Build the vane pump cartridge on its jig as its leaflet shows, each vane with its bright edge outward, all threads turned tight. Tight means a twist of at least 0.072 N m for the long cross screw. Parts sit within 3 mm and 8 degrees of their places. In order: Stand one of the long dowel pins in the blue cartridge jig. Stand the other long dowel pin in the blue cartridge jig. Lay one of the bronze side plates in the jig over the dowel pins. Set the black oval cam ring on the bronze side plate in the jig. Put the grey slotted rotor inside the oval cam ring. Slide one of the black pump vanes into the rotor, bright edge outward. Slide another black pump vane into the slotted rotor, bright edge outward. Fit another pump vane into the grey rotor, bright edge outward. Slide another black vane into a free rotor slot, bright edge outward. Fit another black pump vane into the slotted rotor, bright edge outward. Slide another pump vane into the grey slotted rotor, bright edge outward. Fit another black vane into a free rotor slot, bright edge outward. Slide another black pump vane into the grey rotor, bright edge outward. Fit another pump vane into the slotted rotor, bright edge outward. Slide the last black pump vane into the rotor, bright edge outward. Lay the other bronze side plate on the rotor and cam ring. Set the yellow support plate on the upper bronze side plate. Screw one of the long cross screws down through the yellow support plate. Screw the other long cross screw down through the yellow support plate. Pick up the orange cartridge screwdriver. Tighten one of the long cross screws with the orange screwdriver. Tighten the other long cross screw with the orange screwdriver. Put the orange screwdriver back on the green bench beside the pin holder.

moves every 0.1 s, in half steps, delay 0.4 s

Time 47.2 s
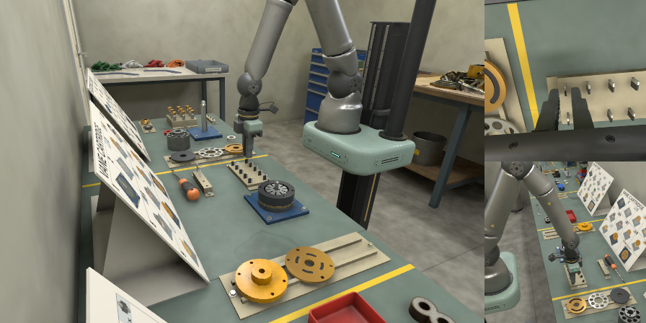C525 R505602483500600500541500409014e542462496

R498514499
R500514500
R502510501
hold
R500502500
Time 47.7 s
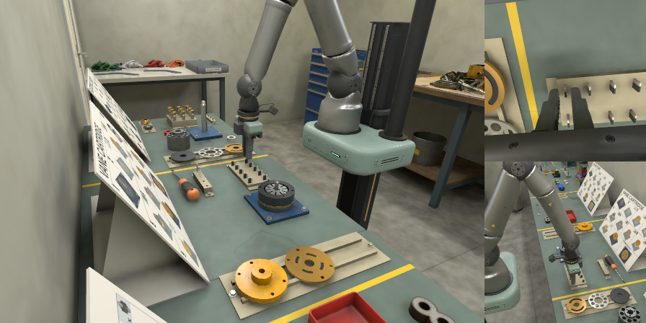C525 R504603483500600500541500409014e541463495

hold
hold
hold
R500500500500500500486
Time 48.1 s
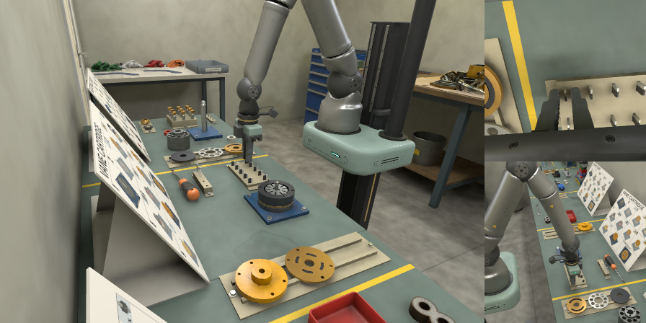C525 R505605483500600500541500409014e539464495

hold
hold
hold
R500492500
R500482500
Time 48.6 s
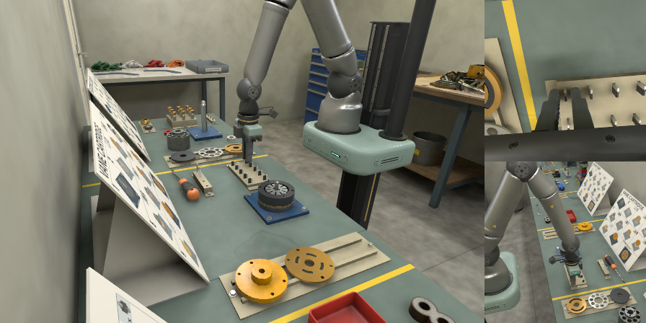C525 R505605483500600500541500409002e539464495

R503466492500508500500
R507450478500520500500
R511440458500538500500
R515440439500558500500
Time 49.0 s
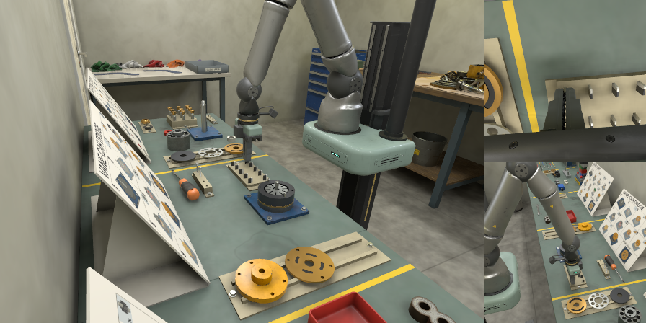C525 R505604483500600500541500409002e541463495

R520450423500574500500
R524464411500584500500
R525480406500590500500
R525494406500592500500
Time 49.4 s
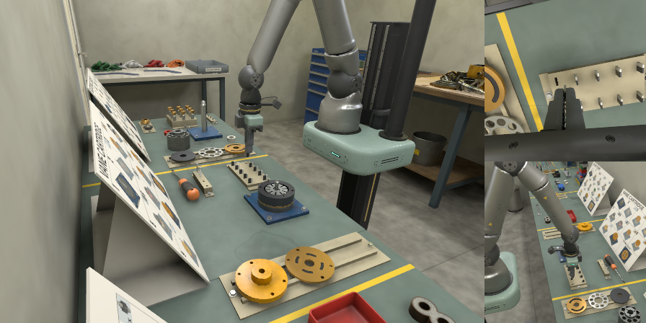C525 R506593476500600500520500402002e554457494

R525500406500592500500
R526500405500592500500
R526500405499592502500
R525500406499592502500
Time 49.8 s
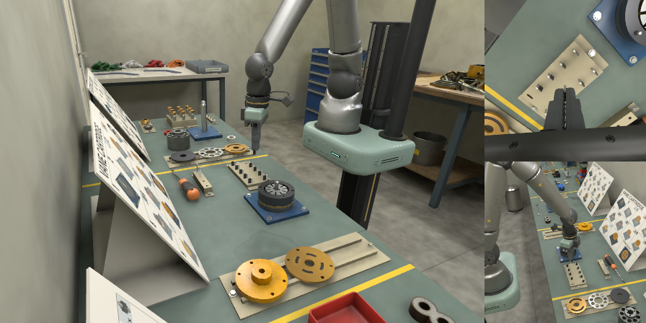C525 R511586457500600501456500410002e561457484

R523500412499586502500e534524441
R521500421498576499500e533524445
R518506439498560499500e523522455
R511516458500542500500e512520464
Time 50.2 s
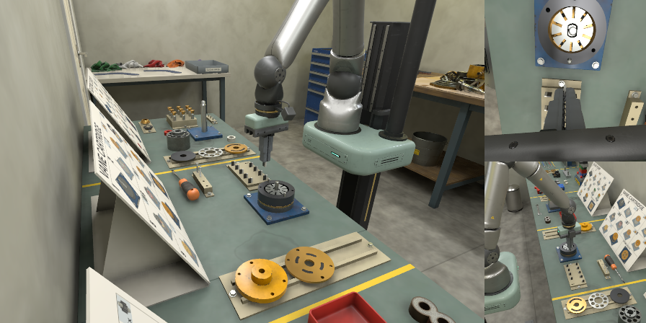C525 R517586435500600501408500461002e566461471

R506524475500524500500
R502528491499510502500
R500524500
R500514500
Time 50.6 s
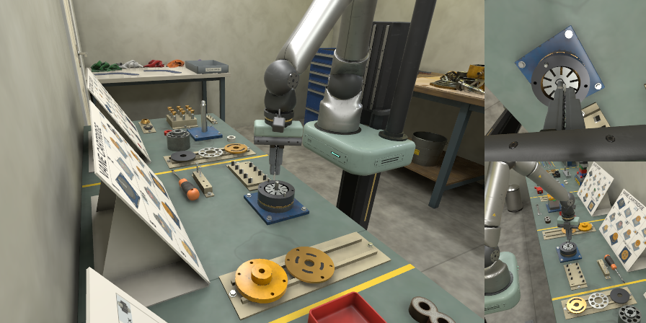C525 R521587419500600500401500512002e572467460

R500506500
hold
hold
R500504500
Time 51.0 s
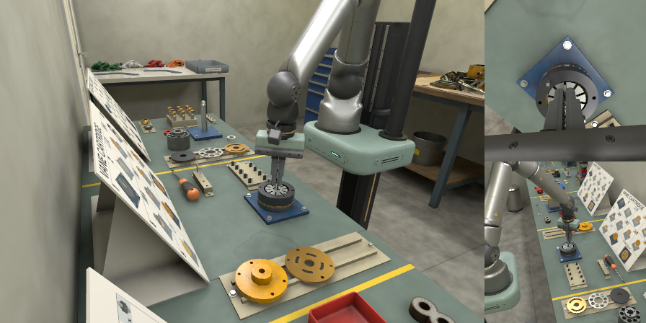C525 R521592417500600500402500520002e571469457

R500506500
R500510500
R500510500
R499508502
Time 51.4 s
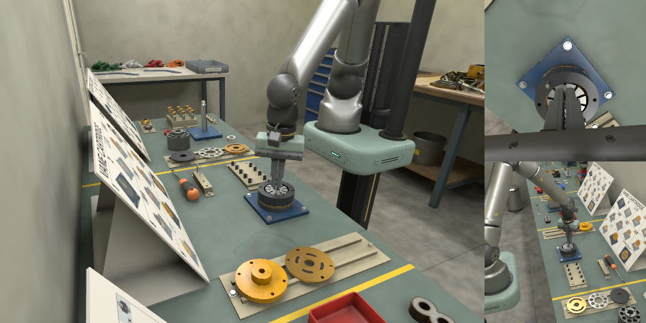C525 R521593417500600500402500520002e571469457

hold
hold
hold
R500506500
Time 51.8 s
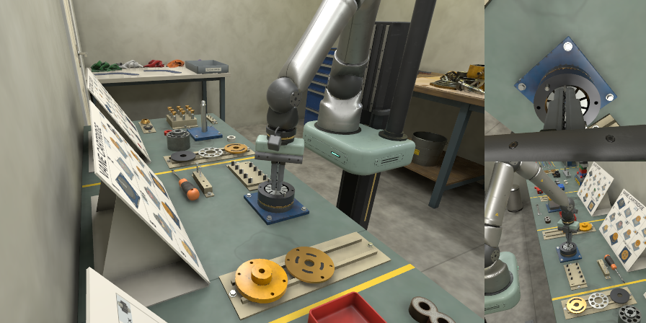C525 R521595417500600500402500519002e570470456

R500512500
R500514500
R501510498
hold
R500502500500500500511
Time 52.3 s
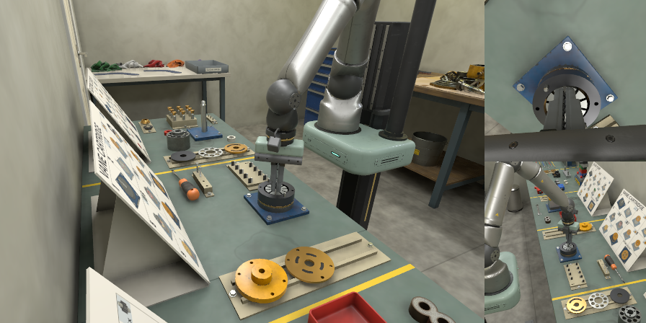C525 R521596417500600500402500520002e570471455

hold
hold
hold
hold
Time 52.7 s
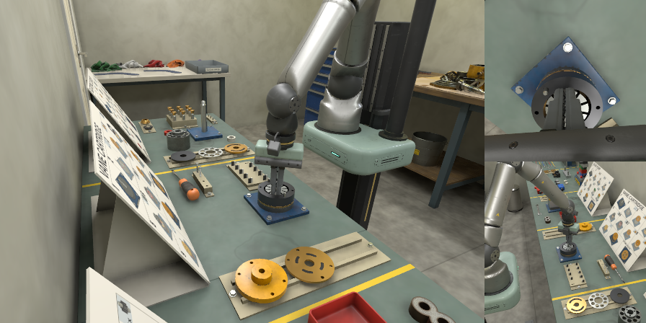C525 R521598417500600500402500520013e569471454

hold
hold
hold
hold
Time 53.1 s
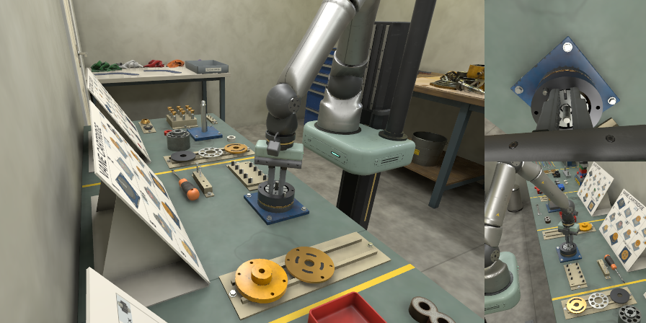C525 R521598417500600500402500520013e569472454

hold
hold
hold
hold
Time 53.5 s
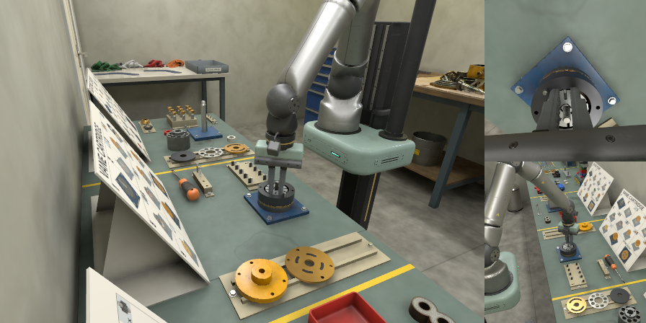C525 R521598417500600500402500520013e569472454

hold
R500498500
R500486500
R500474500
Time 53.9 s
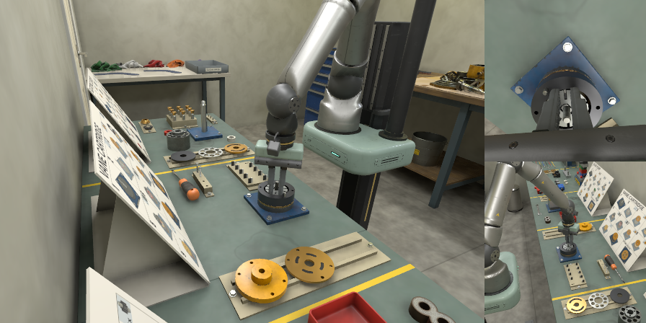C525 R521598417500600500402500520013e569472454

R500472500
R500476503500498500500
R498486513500486500500
R492496527501472498500
R487500545500452500500
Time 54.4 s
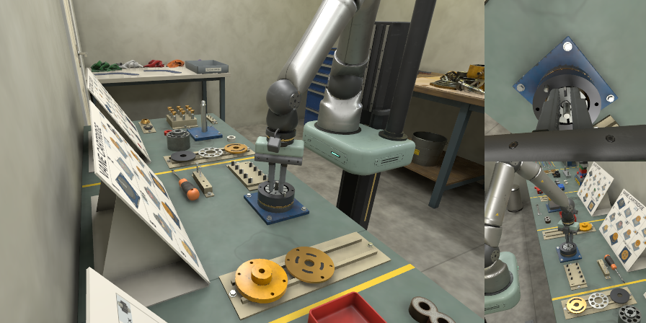C525 R521593417500600500402500520013e571469457

R485500561500434500500
R482498574500420500500
R479500582500412500500
R479500584500410500500
